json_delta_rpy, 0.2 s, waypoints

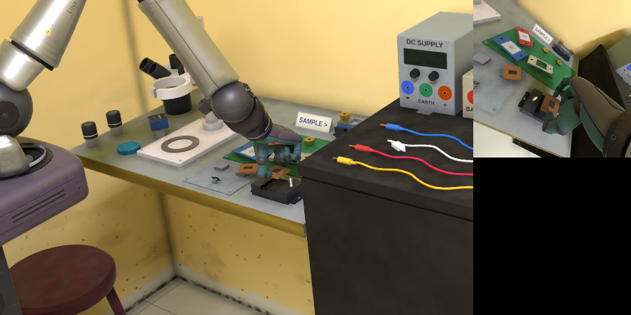R 497 -227 43, 2 2 -100, 100 -3 2, 22, tips 16 21 107, 17 71 108, 6 45 65, -10 42 58, -21 41 53. Camera -593 -1151 742, 66 63 -41, 64 -76 -13

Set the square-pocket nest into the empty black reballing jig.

{"arm": {"position": {"x": -0.3, "y": 1.0, "z": -13.3}, "rotation": {"roll": 0.6, "pitch": -0.4, "yaw": -0.3}, "grip": 0.07, "thumb": {"thumb_x": -0.1, "thumb_y": 3.6, "thumb_z": -1.6}, "index": {"index_x": -0.1, "index_y": -4.5, "index_z": -1.6}, "middle": {"middle_x": 0.0, "middle_y": 0.1, "middle_z": 0.0}, "ring": {"ring_x": -0.2, "ring_y": -0.5, "ring_z": 0.5}, "little": {"little_x": 0.3, "little_y": 0.0, "little_z": -0.1}}}
